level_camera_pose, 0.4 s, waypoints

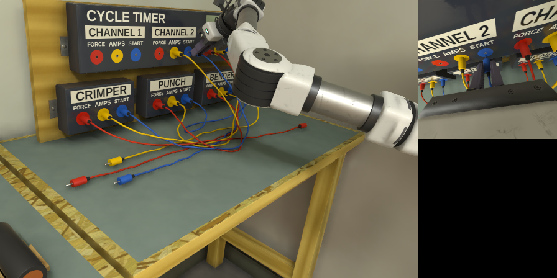R -20 151 1078, -57 65 50, 67 1 74, 15. Base. Camera 378, 4 38 93, 100 -9 0
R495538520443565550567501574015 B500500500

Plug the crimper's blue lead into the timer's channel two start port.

R491538523442565550567502575000
